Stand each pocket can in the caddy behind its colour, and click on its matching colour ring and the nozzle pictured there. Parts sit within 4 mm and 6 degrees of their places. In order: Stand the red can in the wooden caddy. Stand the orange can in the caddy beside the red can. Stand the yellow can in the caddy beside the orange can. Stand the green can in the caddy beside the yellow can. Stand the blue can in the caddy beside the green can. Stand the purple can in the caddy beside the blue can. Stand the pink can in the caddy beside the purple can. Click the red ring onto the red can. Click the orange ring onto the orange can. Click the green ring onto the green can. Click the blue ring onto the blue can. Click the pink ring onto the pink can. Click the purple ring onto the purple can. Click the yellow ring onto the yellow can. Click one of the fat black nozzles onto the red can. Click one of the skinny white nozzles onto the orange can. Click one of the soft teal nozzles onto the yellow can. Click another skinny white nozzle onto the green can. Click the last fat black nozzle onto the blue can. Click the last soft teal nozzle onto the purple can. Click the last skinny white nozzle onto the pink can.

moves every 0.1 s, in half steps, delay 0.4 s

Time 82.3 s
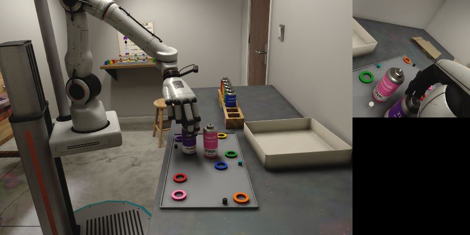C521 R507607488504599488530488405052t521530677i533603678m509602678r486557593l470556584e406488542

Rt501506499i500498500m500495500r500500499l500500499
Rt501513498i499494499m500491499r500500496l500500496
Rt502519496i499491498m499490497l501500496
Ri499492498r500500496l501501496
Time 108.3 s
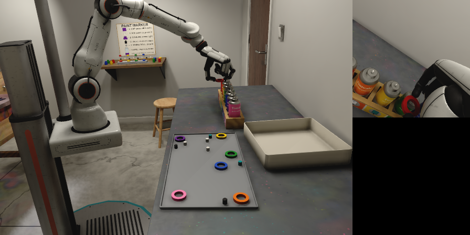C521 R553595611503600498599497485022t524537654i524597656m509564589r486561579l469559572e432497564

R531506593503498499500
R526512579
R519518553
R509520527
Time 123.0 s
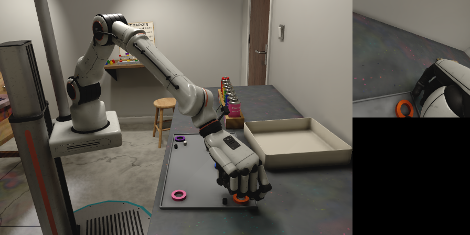C521 R540628415503600497569496427028t523532654i523601656m509561605r486557594l469555585e445516500

R496508503
R496518503
R496520503
R497516501
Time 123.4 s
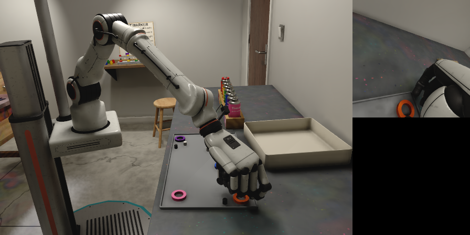C521 R540628415503600497569496427028t523532654i523601656m509561605r486557594l469555585e445516500

R499510502
R499510502
hold
hold
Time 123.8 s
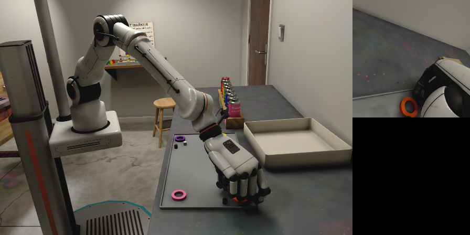C521 R540631416503600497569496427028t523532654i523601656m509561605r486557594l469555585e446517499

R497502501t501505501i500497500
Rt501508501i500495500
Ri501495500
Rt501504500i501495500
Rt500499500i500499500
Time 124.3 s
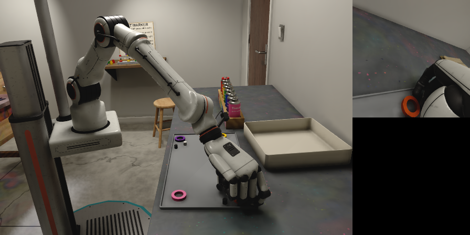C521 R540633416503600497569496427028t523532654i523601656m509561605r486557594l469555585e447517499

Rt500501499i500497499m500500498r500501498l501501498
Rt500503499i500496498m500499495r500500496l501501496
Rr500500496
Rt501504500i501496499m500500495r500500496l501501496
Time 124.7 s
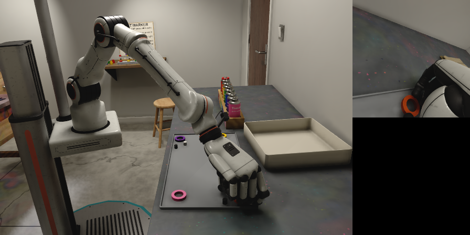C521 R540633415503600497569496427020t524538655i524597657m509561605r486557594l469555585e447517499

R499500502m500500495r500500496l501501497
R498490504r500500496l501501497
R499476511i500496499m500500496r500501496l500501497
R500456527t500505499i500495499m500500496r499501496l500500497
R504444546m500500496r499501496l500501497
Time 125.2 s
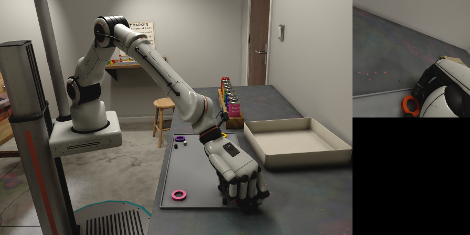C521 R540633415503600497569496427019t524537654i524596656m509561600r486557589l470557580e447518499

R507440572m500501496r499501496l500501497
R509444591
R509450602501498503500
R511456607501496503500t501505498m500502498r500502499l500501499
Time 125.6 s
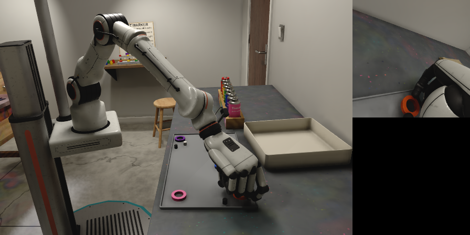C521 R540629418503600497569496427019t524538655i524595656m509561594r486558584l470558576e445515501

R512464610502492501500
R512466610502490501500
R510468609502488501500r500502499
R511470612502486501500
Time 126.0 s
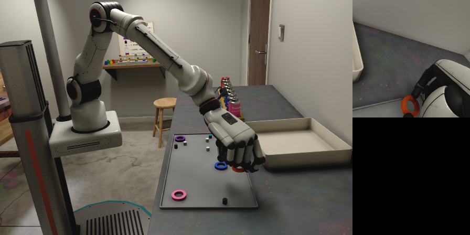C521 R542617436503600497569495428020t523538655i524595657m509562590r486558581l469559573e440505513

R512474614504486502500
R512476614504486502500
R511476612502486501500
R511478612502484501500
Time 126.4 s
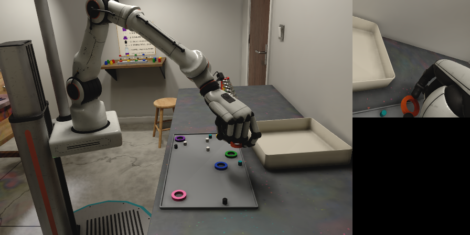C521 R545610459503600496574495432021t524538655i524595657m509564589r486560580l469560573e435498524

R512478614502484501500
R512480614502484501500
R511480612504484502500
R510482613504482502500
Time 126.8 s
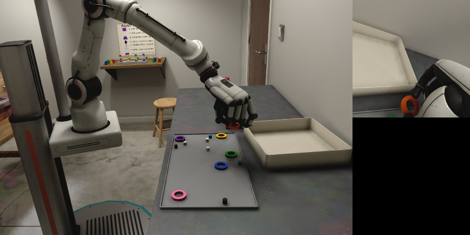C521 R548604483503600497580495440021t524538655i524595657m509564589r486561579l469560572e430494532

R511482612503482499500
R511482612503482499500
R512482613502484501500
R512482614502484501500
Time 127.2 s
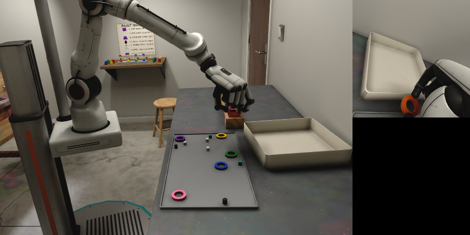C521 R550600504503600497586496449021t524538655i524595657m509564589r486561579l469560572e426492539

R512484614502482501500
R511484612503482499500
R512484613504484500500
R511486612504484502500
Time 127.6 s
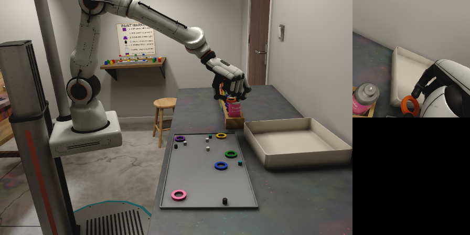C521 R553596531504600497592496461021t524538655i524595657m509564589r486561579l469560572e424491543

R512486613502484501500
R511486612503486499500
R512488614503486499500
R511490612502486501500
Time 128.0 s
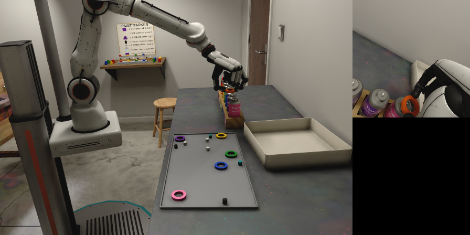C521 R556593552504600498596496471021t524538655i524595657m509564589r486561579l469560572e425492548

R511492612502486501500
R512492610503488499500
R511494612503490499500
R511498612503492499500
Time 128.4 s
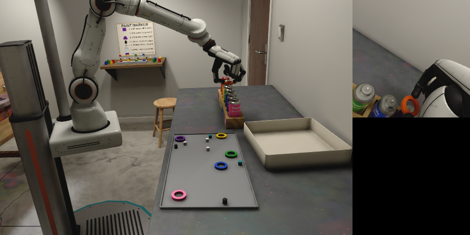C521 R559591577503600499598496482021t524538655i524595657m509564589r486561579l469560572e429494553

R510504609
R511510607
R510520598
R508530584
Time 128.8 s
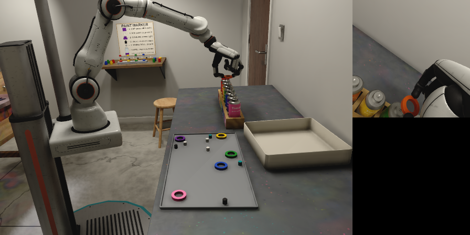C521 R562589601503600499600497491021t524538655i524595657m509564589r486561579l469560572e435498561

R505534554501498498500
R502530523
R500516504
hold
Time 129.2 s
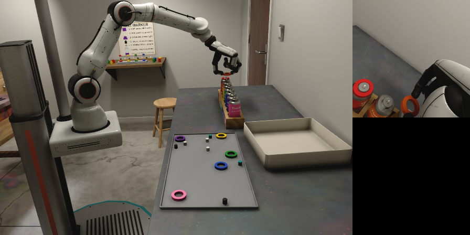C521 R565592627503600499600497493021t524538655i524595657m509564589r486561579l469560572e443505572

hold
hold
hold
hold
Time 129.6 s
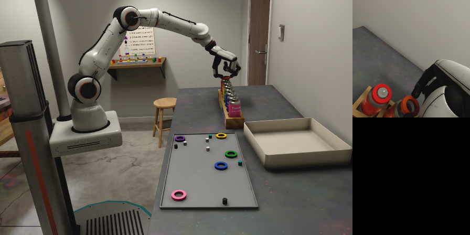C521 R566598635503600499600497494021t524538655i524595657m509564589r486561579l469560572e446510577

R498498495
R499498493
R499496493
hold
hold
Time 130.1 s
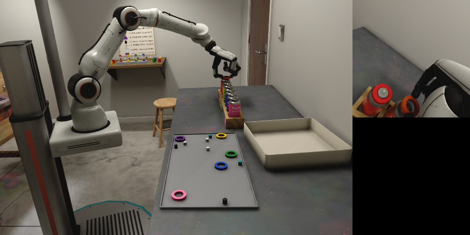C521 R565598635504600499600496494021t524538655i524595657m509564589r486561579l469560572e446509577

hold
R498502499
R500508500
R500512500
R499512497
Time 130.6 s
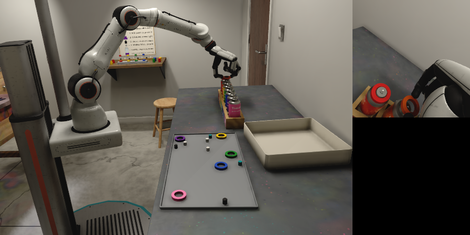C521 R565598635504600499600496494021t524538655i524595657m509564589r486561579l469560572e446509576

R499512497
R499512497
R499510497
R497508496
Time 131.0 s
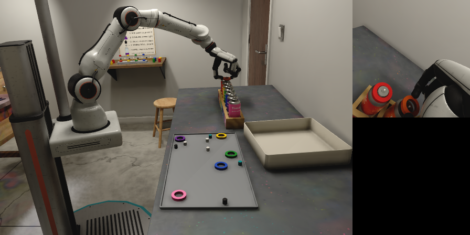C521 R566600635504600499600496494021t524538655i524595657m509564589r486561579l469560572e446510577

hold
hold
R498500499t501503499i501496499
Rt500501500i500499500
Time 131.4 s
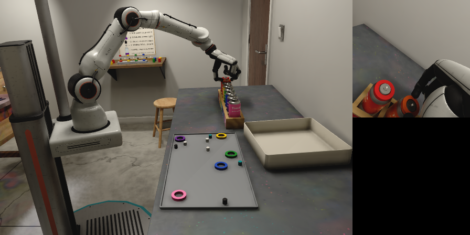C521 R566603635504600499600496494021t524538655i524595657m509564589r486561579l469560572e447510577

Rt500499500i500501500
R499498497t500499500
R499494497t500498500i500502500
R499490497t500497500i500503500
R499486497
R499486497i500502500m500499505r500499502l500499502
R497488496m500499508r500499506l501497507
R498492495m500499508r500498505l500498505
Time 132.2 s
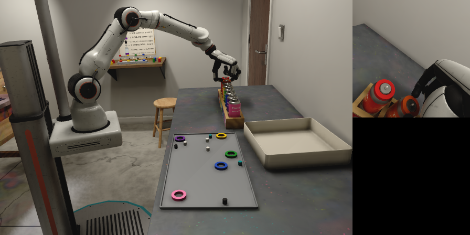C521 R566603635504600499600496494023t524536655i524597657m509564589r486561579l469560572e447510577

Rm500500509r500497509l501498507
R499496497m500500508r500499505l500500504
Rm500499507r499501505
Rr500500503l500500502
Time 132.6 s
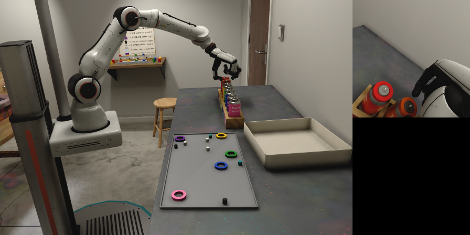C521 R566601635504600499600496494027t524533655i524600657m509563595r486560584l469558577e446510577

Rt500504500i500497499r500498504l501498503
R499500497t500507500i500494500r500498503
hold
R498500499i500495500
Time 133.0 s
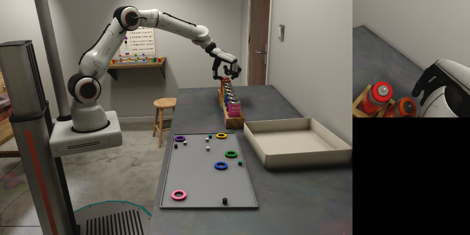C521 R566600635504600499600496494026t524533655i524600657m509562604r486559591l469557582e446510577

Ri500496500
hold
R497498496t500502500
R497502496t500500499i500497499m500500499r500500499l501501499
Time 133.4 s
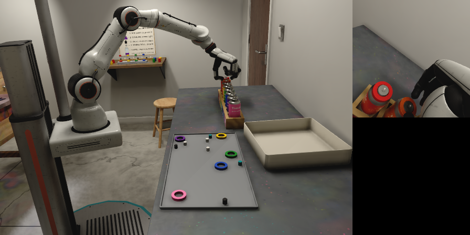C521 R566601635504600499600496494018t524539655i524595657m509561605r486557594l470555584e446510577

R499508497t501500500i500500499m500501500r500501500l501500500
R499516497t501501500
R499526497i500501501
R497536496t501499501i500501501
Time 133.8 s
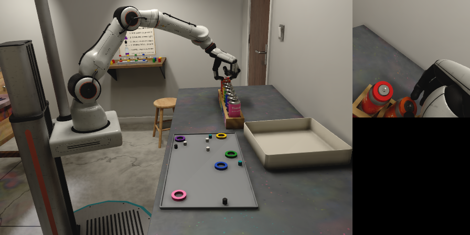C521 R565601635504600499600496494014t524541655i524591657m509561605r486557594l470555584e446510577

R497544496t500500501i500499501m500500498r500500498l500501498
R497548496m500499495r500500496l500500496
R497550496r500500496l501500496
R495550496t501501503m500500495r500500496l501501496
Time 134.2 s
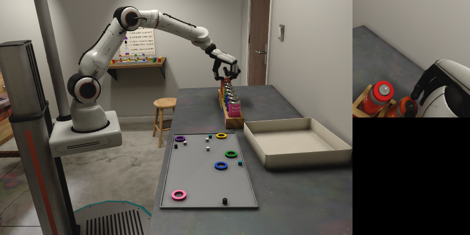C521 R566602635504600500600496494012t524543653i525590655m509562605r486557594l470555584e447510577

R495550496m500500496r500500496
hold
Rm500501498r500501497l500501498
R495548496
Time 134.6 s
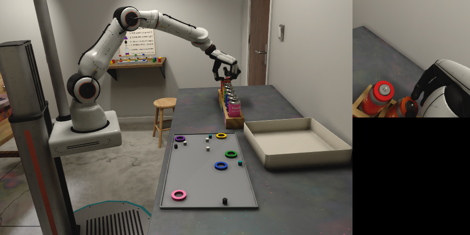C521 R566603635505600501600495494012t523542651i525590653m509561600r486557590l470556581e447510577

R495534496t501498504i499502503m500500501r500501500l500500501
R495518496t501493504i499507503m500499506r500500503l501498504
R497504496t500490504i498511503m500500508l500498506
R496492494t500489503i498512503m500500507r500500503l500499506
R494482484t500488504i498511503r499500503l500500503
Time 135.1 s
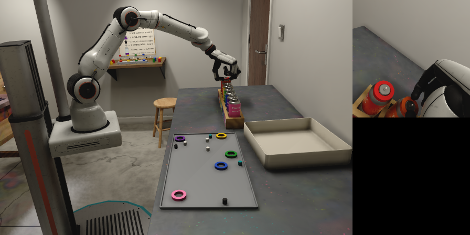C521 R566603635505600501600495494013t523542651i525590653m509563596r486558586l470558577e447510577

R493474468t500492502i500502500l501500502
R491470440t500499500r500500503
R488474414t500502499
R485480397502504501500r500499502
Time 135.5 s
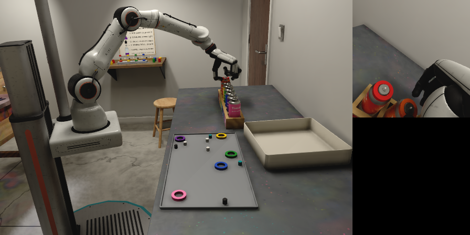C521 R566602635503600500600497494024t523536653i523600656m509562604r486558589l469555583e447510577

R485484388500510500500t500501500
R483488388500516500500
R483492388499520502500
R485494388499524502500
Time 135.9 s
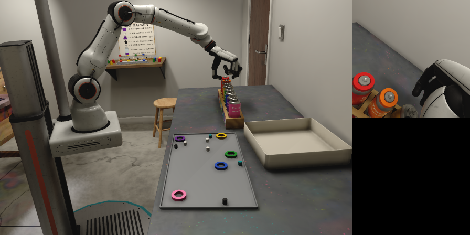C521 R564596620504600500600496494029t523531655i523602656m509562605r486558593l470555585e442504570

R486494387497526501500
R485494388497528501500
R484496390497530501500
R483498388497532501500
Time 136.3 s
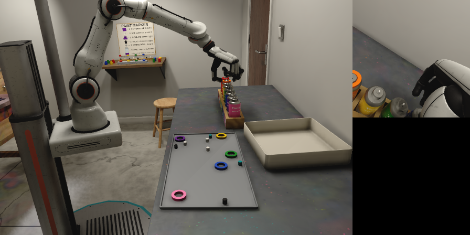C521 R560594596504600500598496482029t523531655i523602656m509562605r486557594l470555585e435497560

R484498390497532501500
R483498388497532501500
R485498388497532501500
R485500388497534501500
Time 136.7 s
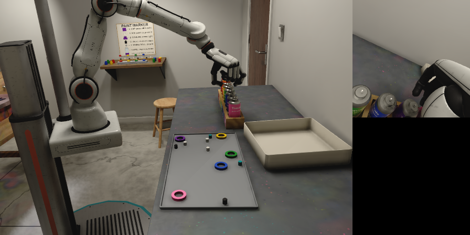C521 R557593575504600500593496464029t523531655i523602656m509562605r486557594l470555585e429494554

R486502387497536501500
R486504387498534499500
R485508388498532499500
R484512390497530501500
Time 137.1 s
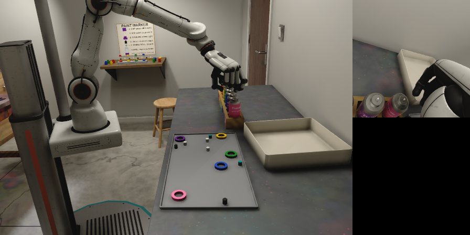C521 R554593549503600499581497441029t523531655i523602656m509562605r486557594l470555585e427492549

R485518388497532501500
R487524389497530501500
R486528391497526501500
R485538393497526501500
